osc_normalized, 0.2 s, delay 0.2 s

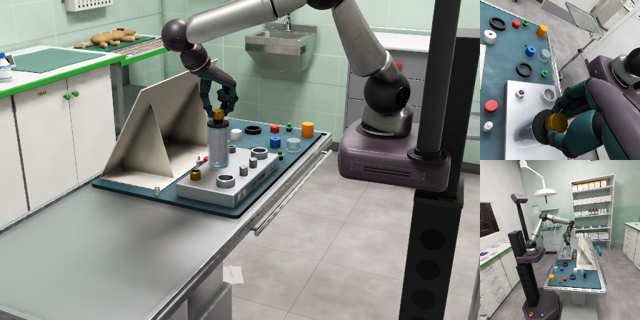R 469 149 205, 0 0 -100, -60 -80 0, 23, tips 15 27 124, 24 64 125, 7 66 125, -10 41 62, -21 40 56. Base. Camera -77 1448 635, 32 -87 -37, -94 -35 0

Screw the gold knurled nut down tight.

[0.000, 0.005, 0.000, 0.003, -0.003, -0.134, 0.84, 0.007, 0.037, -0.024, 0.000, -0.019, -0.005, -0.001, -0.018, -0.011, 0.000, 0.003, -0.009, -0.001, 0.003, -0.008, 0.000, 0.000, 0.000]
